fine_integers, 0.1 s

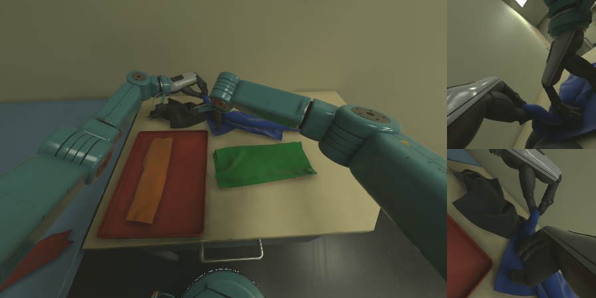R 652 23 816, -2 1 -100, 99 12 -1, 30, tips 15 24 124, 21 70 125, 4 69 125. L 741 73 876, 25 -57 -78, -43 66 -62, 0, tips 14 -43 125, 22 -49 125, 5 -51 127. Base. Head 0 52. Camera 194 0 1238, 62 0 -78, 0 -100 0
65234,2341,81588,-20685,-23411,65,2960,1499,2449,12444,2100,6964,12522,408,6855,12526,74099,7254,87565,-7666,27786,-9953,0,1353,-4305,12530,2239,-4921,12531,539,-5054,12717,0,0,0,5,8996

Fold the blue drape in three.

65316,2342,81088,-20632,-23340,165,2069,1498,2904,12444,2101,6600,12520,409,6388,12524,74123,7258,87543,-7654,27791,-9959,0,1848,-7286,11176,1867,-3165,11675,528,-3711,11967,-7,-15,-1,5,8985
